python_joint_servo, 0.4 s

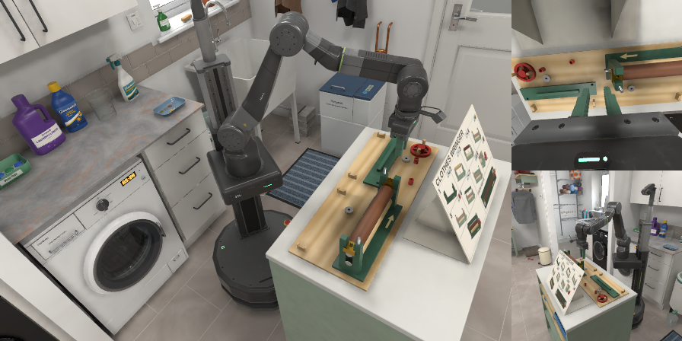R joints -54 40 61 0 78 20, 458 433 229, 0 0 -100, 56 -83 0, 26. Torso joints 494. Base. Camera 1128 -175 937, -74 15 -66, 33 93 -15
arm.servo_j([-0.939, 0.704, 1.069, -0.004, 1.368, 0.344])
arm.gripper.move(0.026)
torso.move(0.494)
base.move(0.000, 0.000, 0.000)

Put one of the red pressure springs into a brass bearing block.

arm.servo_j([-1.087, 0.792, 0.933, -0.002, 1.419, 0.492])
